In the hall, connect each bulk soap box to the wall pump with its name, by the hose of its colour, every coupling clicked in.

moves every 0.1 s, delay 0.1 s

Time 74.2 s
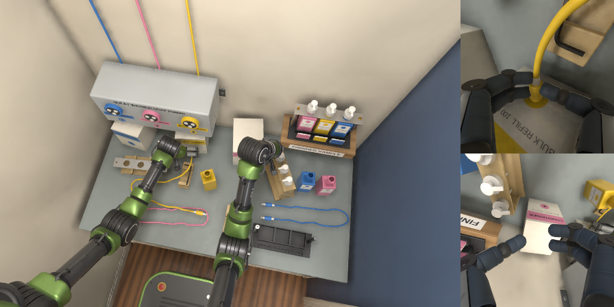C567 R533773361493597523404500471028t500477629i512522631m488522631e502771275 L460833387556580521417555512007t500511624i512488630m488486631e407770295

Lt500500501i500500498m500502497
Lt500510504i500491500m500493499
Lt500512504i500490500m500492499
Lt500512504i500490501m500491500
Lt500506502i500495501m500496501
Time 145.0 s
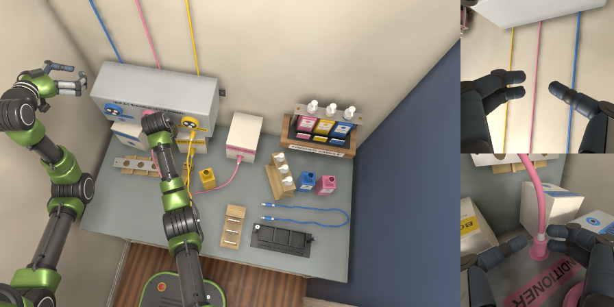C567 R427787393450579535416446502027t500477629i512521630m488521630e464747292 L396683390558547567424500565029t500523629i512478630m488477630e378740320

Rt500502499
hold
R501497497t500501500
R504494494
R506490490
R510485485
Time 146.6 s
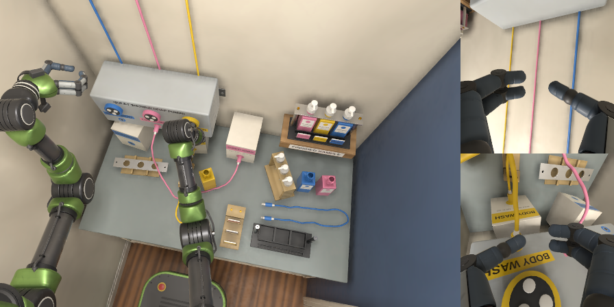C567 R460776378465589528406467489029t500477629i512522630m488522630e474761285 L396683390558547567424500565029t500523629i512478630m488477630e378740321

R561496486499493489500
R561496485499493489500
R562496485500494488500
R561497485500494488500
R560497484500495488500
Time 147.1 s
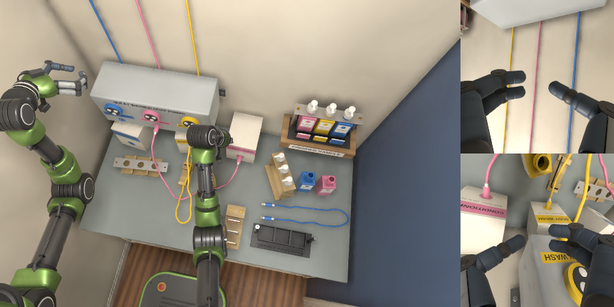C567 R490774371480595524404485478029t500477629i512522630m488522630e485766282 L396683390558547567424500565029t500523629i512478630m488477630e378740321

R557497484500495489500
R553497485501496490500
R542497488501496492500
R530498491500497494500
R517498494
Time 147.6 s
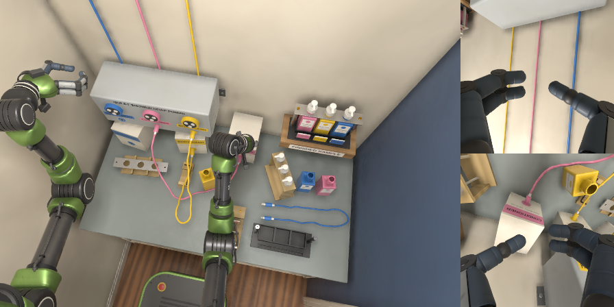C567 R510773366491597524404498472029t500477629i512522630m488522630e492770278 L396683390558547567424500565029t500523629i512478630m488477630e378740320

hold
R502499498500500499500
hold
hold
hold
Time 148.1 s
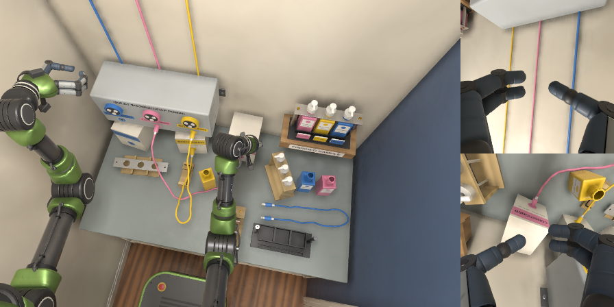C567 R513773365493597523404500471029t500477629i512522630m488522630e493770277 L396683390558547567424500565029t500523629i512478630m488477630e378740320

B500494500
B500483500
B500469500
B500457500
B501447500
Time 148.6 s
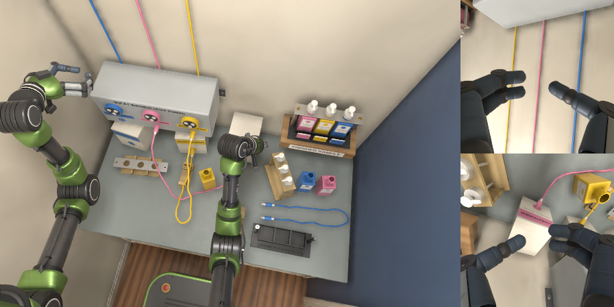C567 R523773363494597523404501471029t500477629i512522630m488522630e504770275 L406684388558547567424501565029t500523629i512478630m488477630e389740318

B501440500
B501436500
B500434500
B500435500
B500438500
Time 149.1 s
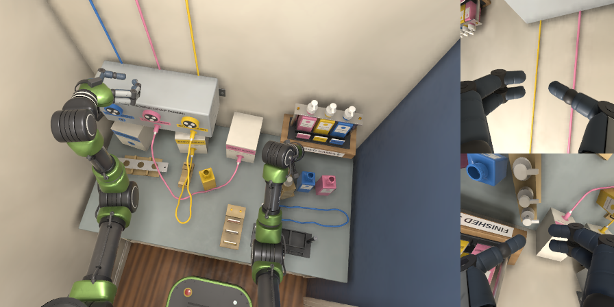C567 R554774357493597523404500471029t500477629i512522630m488522630e530770270 L437683382558547567424500565029t500523629i512478630m488477630e415740313

B501444500
B501451500
B500461500
B500473500
B500487500
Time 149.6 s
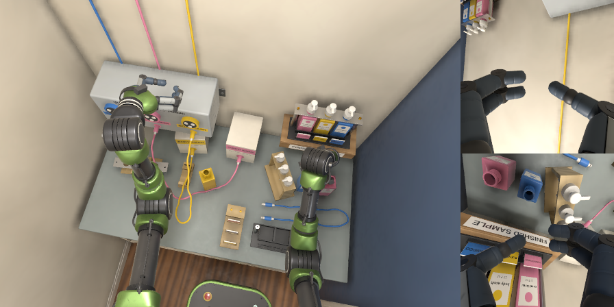C567 R581774352492597523404500471029t500477629i512522630m488522630e560770264 L465683376557547567424500565029t500523629i512478630m488477630e444740307

hold
hold
hold
hold
hold
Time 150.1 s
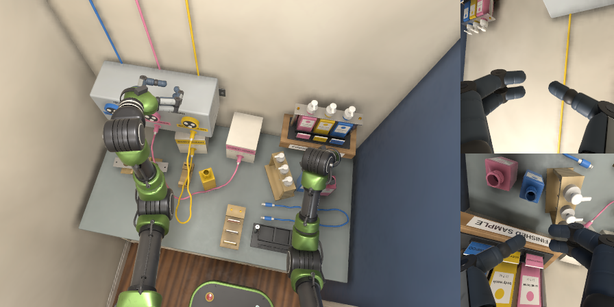C567 R580773352493597523404500471029t500477629i512522630m488522630e560770264 L462684377558547567424500565029t500523629i512478630m488477630e445740307

hold
hold
R499499499
hold
hold
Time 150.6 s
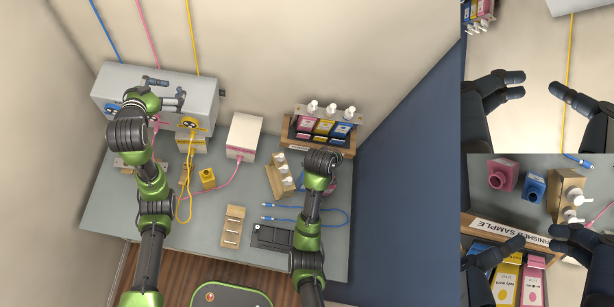C567 R581773351493597523404500471029t500477629i512522630m488522630e561770264 L464683376558547567424500565029t500523629i512478630m488477630e445740307

hold
hold
Rt500497503i500502503m500502503
Rt500485512i500514512m500514512
Rt500466517i500533517m500533517
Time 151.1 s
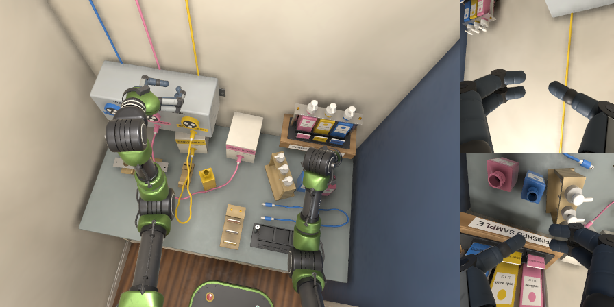C567 R581773352493597523404500471032t500475631i512524632m488524632e561770264 L464683376558547567424500565029t500523629i512478630m488477630e445740307

Rt500456513i500542513m500543513
Ri500537505m500537505
Rt500480499m500522499
Rt500492498
Rt500496499
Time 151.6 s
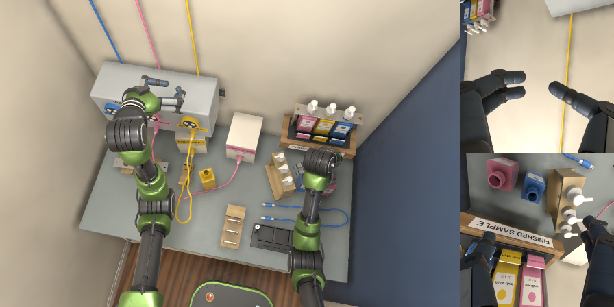C567 R581773352493597523404500471126t500428646i512573647m488573647e561770264 L464683376558547567424500565029t500523629i512478630m488477630e445740307

Rt500499500m500500499
R496501500499500500500t500509500i500491500m500491500
R491504501498500500500t500512500i500488500m500488500
R480508504495501499500t500511499i500490499m500489500
R470513506493502498500t500510499i500491499m500489499
R460516509490502497500t500511499i500490499m500489499
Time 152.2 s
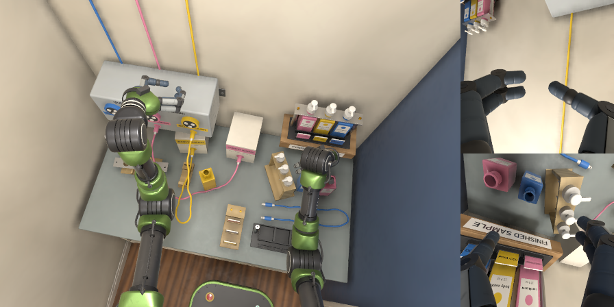C567 R578775352493598521404499471109t500436646i512562647m488562647e559769265 L464683376558547567424500565029t500523629i512478630m488477630e445740307

R453520510489502497500t500512500i500489500m500489500
R455521509488502497500t500511500i500488500m500495500
R462521507489503496500t500506500i500495500m500494500
R476520504492503497500t500504500i500495500m500495500
R489520501t500505500i500497500
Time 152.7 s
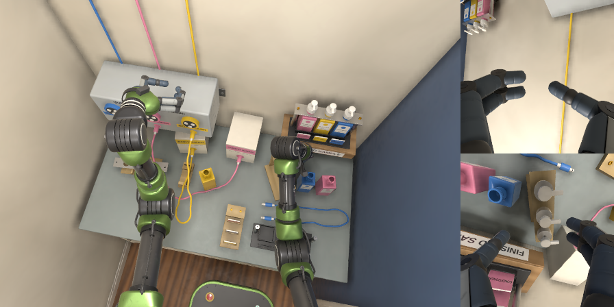C567 R560784357498600504403500475080t500452645i512548647m488550646e549763270 L464683376558547567424500565029t500523629i512478630m488477630e445740307

R498515499498500500500t500514499i500489500m500490500
R501509498t500505500i500496500m500496500
R501502498t500497500i500501500m500501500
hold
Rm500503500
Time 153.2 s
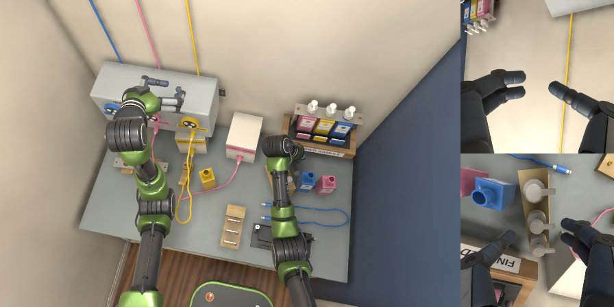C567 R557790357500600499403500476066t500459645i512542647m488542646e547762271 L464683376558547567424500565029t500523629i512478630m488477630e445740307

hold
R501503498
R501510498501501500500
R502518498
R502523497
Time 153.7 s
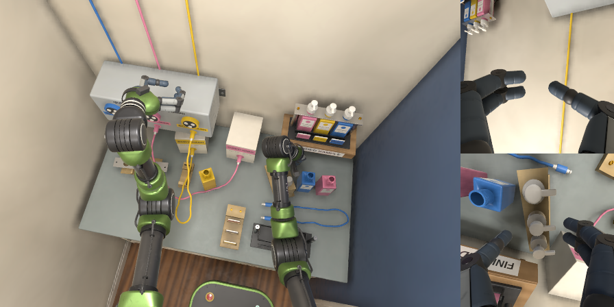C567 R557792357500600500403500476073t500454645i512545647m488545646e547762271 L464683376558547567424500565029t500523629i512478630m488477630e445740307

R502524497500501500500
R501523497
R501520498
R501519499
R501518499
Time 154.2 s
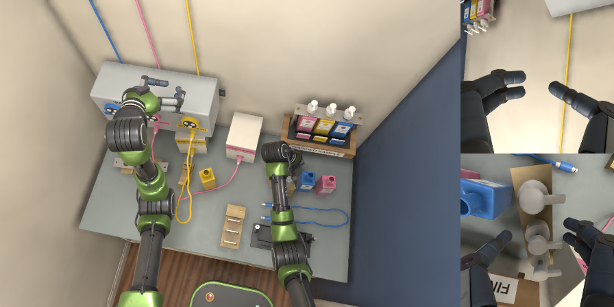C567 R557802356500600500403500477073t500454645i512545647m488545646e547765268 L464683376558547567424500565029t500523629i512478630m488477630e445740307

R501517499
R500513498
hold
hold
hold
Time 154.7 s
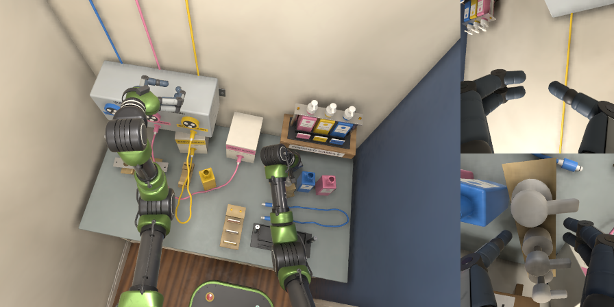C567 R557808356500600500403500477073t500454645i512545647m488545646e548767267 L464683376558547567424500565029t500523629i512478630m488477630e445740307

R501499499t500501500i500499500m500499500
Rt500510500i500491500m500491500
Rt500512500i500488500m500488500
Rt500512500i500488500m500488500
Rt500510500i500488500m500488500
Rt500504500i500497500m500497500
Rt500512497i500492498m500492498
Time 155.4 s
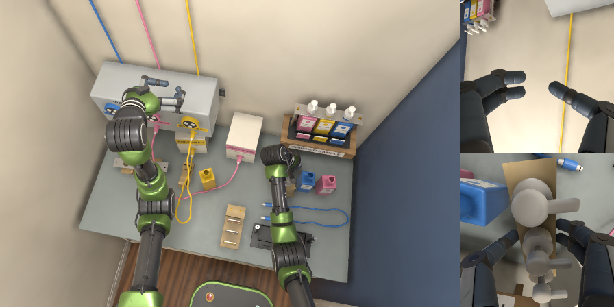C567 R557808356500600500403500477048t500467645i512532647m488532647e548767267 L464683376558547567424500565029t500523629i512478630m488477630e445740307

Rt500521494i500485496m500485496
Rt500524492i500482495m500482495
Rt500524492i500481495m500481495
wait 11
R500496499
R500492499
R501487499
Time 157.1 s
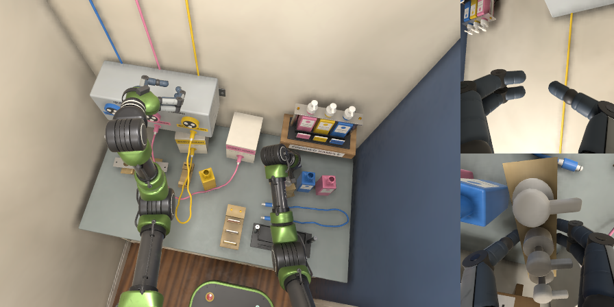C567 R557808357500600500403500477044t500470645i512531646m488531646e548767267 L464683376558547567424500565029t500523629i512478630m488477630e445740307

R501484498
R501486498
R500490498
hold
hold
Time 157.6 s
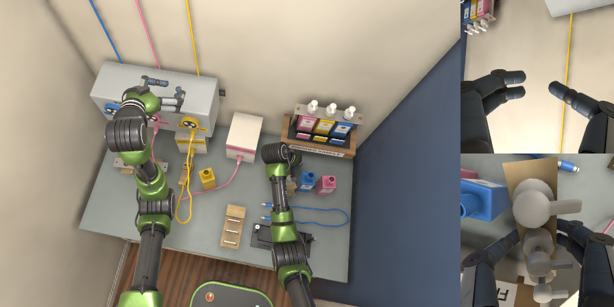C567 R557803356500600500403500477044t500470645i512531646m488531646e547766268 L464683376558547567424500565029t500523629i512478630m488477630e445740307

hold
R499495498500497500500
R496492497500494501500
R490494497500488500500
R485498496500483500500
